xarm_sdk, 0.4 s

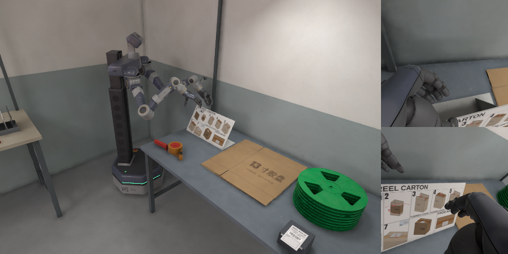R 550 -269 302, 9 14 -99, 100 0 9, 96, tips 15 -12 123, 21 106 124, 4 106 125, -13 107 122, -28 104 102. L 684 -104 258, 29 -72 -63, -63 -64 44, 36, tips 15 -22 124, 21 -73 125, 4 -74 125, -12 -75 122, -28 -77 110. Base. Camera 603 -1958 996, -3 89 -46, 100 5 2
right.set_servo_cartesian([550.3, -268.7, 302.1, 174.7, -8.0, 90.8])
right.set_gripper_position(850)
right.move_thumb(15.0, -12.0, 123.1)
right.move_index(21.1, 105.7, 124.2)
right.move_middle(4.0, 106.3, 125.3)
right.move_ring(-12.5, 106.7, 121.6)
right.move_little(-28.1, 104.4, 102.2)
left.set_servo_cartesian([684.2, -104.4, 258.5, 145.1, -40.0, -20.7])
left.set_gripper_position(322)
left.move_thumb(15.4, -22.5, 124.1)
left.move_index(21.0, -73.3, 125.4)
left.move_middle(4.2, -74.5, 125.1)
left.move_ring(-12.4, -74.8, 121.7)
left.move_little(-27.6, -76.8, 109.6)
base.move(0.0, 0.0, 0.0)

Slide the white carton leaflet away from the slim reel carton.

left.set_servo_cartesian([666.0, -124.0, 213.3, 145.1, -40.0, -20.6])
left.set_gripper_position(276)
left.move_thumb(15.5, -22.8, 124.6)
left.move_index(20.9, -70.8, 125.9)
left.move_middle(4.0, -71.5, 125.6)
left.move_ring(-12.4, -71.1, 121.7)
left.move_little(-27.6, -73.1, 109.6)
